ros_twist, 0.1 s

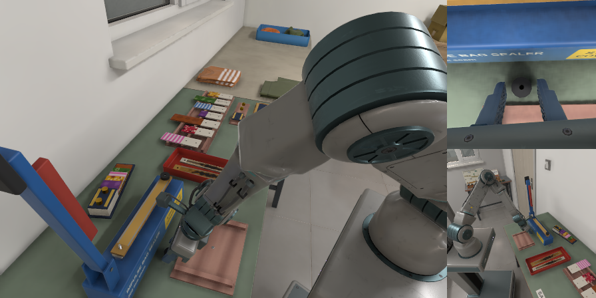R 474 283 26, 41 21 -89, 47 -89 1, 37. Base. Camera 179 515 609, 47 -65 -59, -78 -62 7

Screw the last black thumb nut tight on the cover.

twist: {linear: {x: -0.001, y: 0.001, z: -0.024}, angular: {x: -0.01, y: 0.00, z: 0.05}}
gripper: {position: 0.037}
cmd_vel: {linear: {x: 0.000, y: 0.000}, angular: {z: 0.00}}
